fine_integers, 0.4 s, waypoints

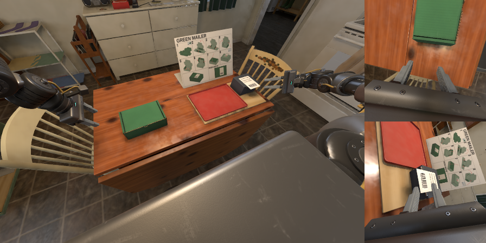R 452 -717 872, 73 52 -45, 53 -1 85, 30. L 563 186 900, 20 -25 -95, -97 6 -23, 59. Base. Head -24 55. Camera 116 -30 1317, 53 -24 -81, -41 -91 0
45210,-71665,87202,14359,19536,14263,2994,56259,18632,89962,20786,-22686,5144,5867,0,0,0,-4211,9518

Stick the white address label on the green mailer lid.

46115,-71831,85922,14425,19445,14234,2995,56255,18663,89951,20781,-22680,5149,5867,-1,1,1,-4191,9519
